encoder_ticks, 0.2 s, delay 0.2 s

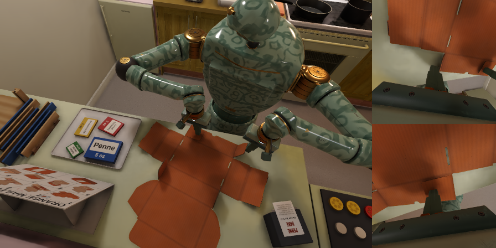R joints 110 35 -89 130 117 -97 125, 429 -69 21, -2 18 -98, -1 -98 -18, 0. L joints 113 51 -83 136 129 -103 118, 427 147 64, -1 -17 -99, 1 -99 17, 0. Torso joints 98. Base. Camera 852 74 711, -52 -25 -82, -48 88 4
3295,2443,1036,3530,3379,944,3474,0,3335,2626,1105,3598,3514,874,3394,0,98,0,0,2048

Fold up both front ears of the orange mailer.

3291,2443,1034,3529,3374,946,3471,0,3319,2500,1074,3562,3444,904,3468,0,97,0,0,2048
